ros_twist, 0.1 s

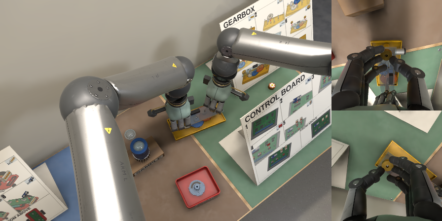R 594 -83 68, 0 1 -100, -74 67 1, 13, tips 0 -13 143, 23 14 146, 0 17 147, -23 5 143. L 566 68 69, 0 0 -100, 100 3 0, 13, tips 0 14 144, 23 -14 146, 0 -16 146, -23 -4 143. Base. Camera 157 172 961, 45 -7 -89, -25 -97 -5

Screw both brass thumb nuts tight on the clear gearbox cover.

right_twist: {linear: {x: 0.000, y: 0.000, z: 0.000}, angular: {x: 0.00, y: 0.00, z: 0.00}}
right_gripper: {position: 0.000}
right_thumb: {thumb_x: 0.000, thumb_y: 0.000, thumb_z: 0.000}
right_index: {index_x: 0.000, index_y: 0.000, index_z: 0.000}
right_middle: {middle_x: 0.000, middle_y: 0.000, middle_z: 0.000}
right_ring: {ring_x: 0.000, ring_y: 0.000, ring_z: 0.000}
left_twist: {linear: {x: 0.000, y: 0.000, z: 0.000}, angular: {x: 0.00, y: 0.00, z: 0.00}}
left_gripper: {position: 0.000}
left_thumb: {thumb_x: 0.000, thumb_y: 0.000, thumb_z: 0.000}
left_index: {index_x: 0.000, index_y: 0.000, index_z: 0.000}
left_middle: {middle_x: 0.000, middle_y: 0.000, middle_z: 0.000}
left_ring: {ring_x: 0.000, ring_y: 0.000, ring_z: 0.000}
cmd_vel: {linear: {x: 0.000, y: 0.000}, angular: {z: 0.00}}
